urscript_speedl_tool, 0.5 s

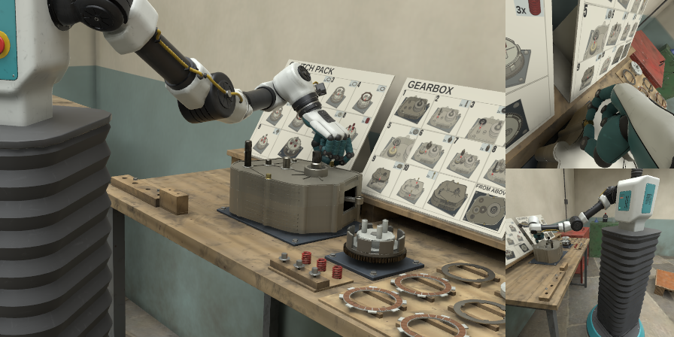R 200 415 1782, 1 100 -1, 82 -1 -57, 0, tips 17 36 106, 22 56 108, 7 45 63, -10 43 56, -22 42 51. Base. Camera 534, 1 23 97, 100 -3 0

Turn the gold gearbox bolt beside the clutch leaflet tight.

speedl(in_tool([0.000, 0.004, 0.002, 0.01, 0.01, -1.19]), a=5)
rq_move(237)
set_thumb([-0.001, -0.023, 0.009])
set_index([-0.003, 0.025, 0.009])
set_middle([0.000, -0.001, 0.003])
set_ring([0.000, -0.003, 0.004])
set_little([0.000, -0.001, 0.002])
set_base([0.000, 0.000, 0.000])
